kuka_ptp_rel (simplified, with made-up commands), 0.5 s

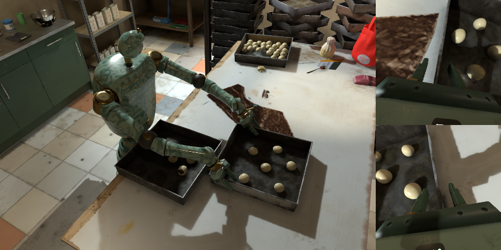R joints 80 14 -75 36 -142 45 20, 800 -215 62, 70 2 -72, 1 -100 -2, 49. L joints 77 15 -66 39 54 -48 -134, 795 214 61, 70 -2 -72, 1 -100 4, 49. Torso joints 260. Base. Camera 1061 -1047 1211, -39 65 -66, 89 46 -6

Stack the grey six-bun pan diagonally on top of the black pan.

R: PTP_REL {A1 0.04, A2 -0.81, A3 0.28, A4 -1.69, A5 0.88, A6 -0.56, A7 -1.09}
R: GRIP(15.9)
L: PTP_REL {A1 0.12, A2 -0.67, A3 -0.01, A4 -1.28, A5 -0.12, A6 0.40, A7 -0.15}
L: GRIP(11.7)
